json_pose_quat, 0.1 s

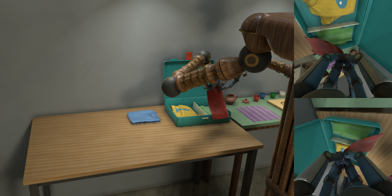R 753 -38 235, 36 37 -86, -73 68 -1, 6, tips 0 -11 180, 13 3 180, 1 14 180, -11 -1 179. L 757 46 235, 33 -41 -85, 79 61 1, 5, tips 0 12 179, 13 -3 180, 1 -13 180, -13 1 179. Base. Camera -895 1008 872, 89 -28 -37, -29 -96 3
{"right": {"position": [0.753, -0.038, 0.235], "rotation": [0.247, -0.383, 0.884, 0.104], "gripper": 0.006, "thumb": [0.000, -0.011, 0.180], "index": [0.013, 0.003, 0.180], "middle": [0.001, 0.014, 0.180], "ring": [-0.011, -0.001, 0.179]}, "left": {"position": [0.757, 0.046, 0.235], "rotation": [0.246, 0.426, 0.863, -0.117], "gripper": 0.005, "thumb": [0.000, 0.012, 0.179], "index": [0.013, -0.003, 0.180], "middle": [0.001, -0.013, 0.180], "ring": [-0.013, 0.001, 0.179]}, "base": [0.000, 0.000, 0.000]}

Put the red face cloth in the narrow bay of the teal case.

{"right": {"position": [0.773, -0.040, 0.227], "rotation": [0.242, -0.380, 0.886, 0.107], "gripper": 0.000, "thumb": [0.000, -0.005, 0.176], "index": [0.008, 0.000, 0.177], "middle": [0.000, 0.008, 0.177], "ring": [-0.005, 0.000, 0.176]}, "left": {"position": [0.777, 0.045, 0.227], "rotation": [0.237, 0.425, 0.866, -0.119], "gripper": 0.000, "thumb": [0.000, 0.005, 0.176], "index": [0.007, 0.000, 0.177], "middle": [0.000, -0.007, 0.177], "ring": [-0.006, 0.000, 0.176]}}
